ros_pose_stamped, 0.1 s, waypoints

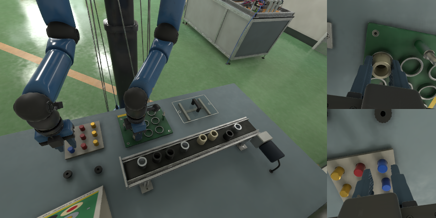R 435 -266 65, 0 0 -100, 13 -99 0, 32. L 421 -5 37, 0 0 -100, -99 -13 0, 30. Base. Camera 754 -46 614, -59 26 -76, 26 96 12
right_pose: {position: {x: 0.4351, y: -0.2661, z: 0.0648}, orientation: {x: 0.998, y: 0.066, z: -0.002, w: 0.001}}
right_gripper: {position: 0.0319}
left_pose: {position: {x: 0.4214, y: -0.0052, z: 0.0366}, orientation: {x: 0.752, y: -0.660, z: 0.001, w: 0.000}}
left_gripper: {position: 0.0302}
base: {forward: 0.0000, left: 0.0000, turn_left: 0.000}

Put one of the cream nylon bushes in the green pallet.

right_pose: {position: {x: 0.4350, y: -0.2663, z: 0.0649}, orientation: {x: 0.998, y: 0.066, z: -0.002, w: 0.001}}
left_pose: {position: {x: 0.4214, y: -0.0052, z: 0.0363}, orientation: {x: 0.752, y: -0.660, z: 0.001, w: 0.001}}
left_gripper: {position: 0.0462}
base: {forward: 0.0003, left: 0.0002, turn_left: 0.000}
